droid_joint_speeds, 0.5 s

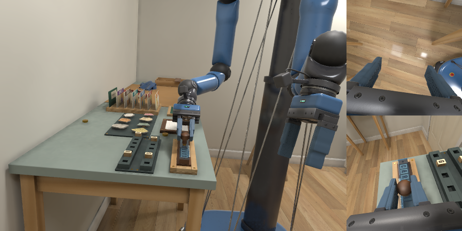R joints -27 -7 94 37 -43 132, 449 79 78, 43 69 -58, 85 -53 0, 29. L joints 39 3 113 7 -99 114, 429 460 161, 31 9 -95, -45 -87 -23, 94. Torso joints 781. Base. Camera 896 736 348, -50 -83 -25, -86 50 7

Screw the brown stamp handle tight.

[-0.01, 0.02, 0.01, -0.08, -0.05, 0.08, 0.56, 0.00, 0.00, 0.00, 0.00, 0.00, 0.00, 0.00, 0.000, 0.000, 0.000, 0.000]
